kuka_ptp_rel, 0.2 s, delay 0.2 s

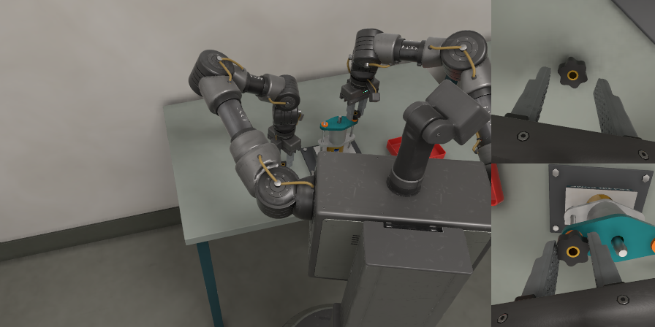R joints 119 -11 -113 74 -71 35 139, 529 49 197, 0 0 -100, -60 80 0, 32. L joints 110 36 -125 121 -62 2 126, 450 266 46, 0 0 -100, -70 -72 0, 48. Torso joints 683. Base. Camera -578 223 1172, 66 11 -74, 12 -99 -4

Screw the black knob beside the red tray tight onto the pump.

R: PTP_REL {A1 -0.03, A2 0.02, A3 0.01, A4 -0.03, A5 -0.03, A6 -0.02, A7 0.09}
R: GRIP(22.5)
